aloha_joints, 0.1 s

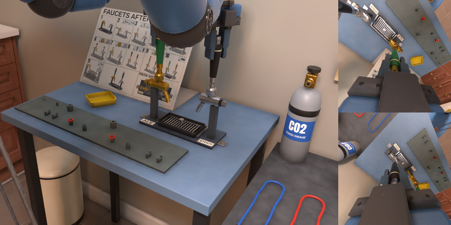R joints -13 41 70 0 -111 132, 642 -90 1098, 0 -1 -100, -87 49 0, 27. L joints -14 41 69 0 -110 -132, 642 80 1098, 0 0 -100, -56 83 0, 27. Torso joints 831. Base. Camera -143 -435 1360, 76 46 -46, 54 -84 4
[-0.237, 0.719, 1.207, 0.001, -1.923, -2.306, 0.29, -0.222, 0.712, 1.218, -0.006, -1.932, 2.305, 0.29, 0.831, 0.000, 0.000, 0.000]

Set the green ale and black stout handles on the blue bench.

[-0.239, 0.718, 1.209, -0.001, -1.925, -1.798, 0.00, -0.218, 0.712, 1.219, 0.001, -1.935, 1.789, 0.00, 0.831, 0.000, 0.000, 0.000]
